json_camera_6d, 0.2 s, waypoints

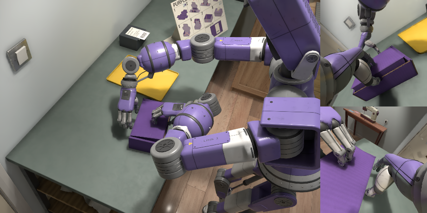R -112 49 1177, 9 69 72, -28 71 -65, 71, tips 15 4 124, 21 90 126, 4 90 125, -12 91 122. L 15 56 1153, -36 57 74, 91 39 14, 43, tips 15 -20 124, 21 -78 125, 4 -79 125, -13 -76 122. Base. Camera 994, 8 -66 -75
{"right": {"position": [-0.112, 0.049, 1.177], "rotation": [0.956, 0.142, -0.258, -0.280, 0.708, -0.648], "gripper": 0.071, "thumb": [0.015, 0.004, 0.124], "index": [0.021, 0.090, 0.126], "middle": [0.004, 0.090, 0.125], "ring": [-0.012, 0.091, 0.122]}, "left": {"position": [0.015, 0.056, 1.153], "rotation": [0.212, -0.722, 0.659, 0.910, 0.392, 0.136], "gripper": 0.043, "thumb": [0.015, -0.020, 0.124], "index": [0.021, -0.078, 0.125], "middle": [0.004, -0.079, 0.125], "ring": [-0.013, -0.076, 0.122]}, "base": [0.000, 0.000, 0.000]}

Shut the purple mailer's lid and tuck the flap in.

{"right": {"position": [-0.113, 0.049, 1.177], "rotation": [0.956, 0.142, -0.258, -0.280, 0.708, -0.648], "gripper": 0.073, "thumb": [0.015, 0.002, 0.124], "index": [0.021, 0.090, 0.126], "middle": [0.004, 0.091, 0.125], "ring": [-0.012, 0.091, 0.122]}, "left": {"position": [0.018, 0.063, 1.160], "rotation": [0.213, -0.725, 0.655, 0.935, 0.345, 0.078], "gripper": 0.043, "thumb": [0.015, -0.018, 0.124], "index": [0.021, -0.077, 0.125], "middle": [0.004, -0.077, 0.125], "ring": [-0.013, -0.077, 0.122]}, "base": [0.000, 0.000, 0.000]}
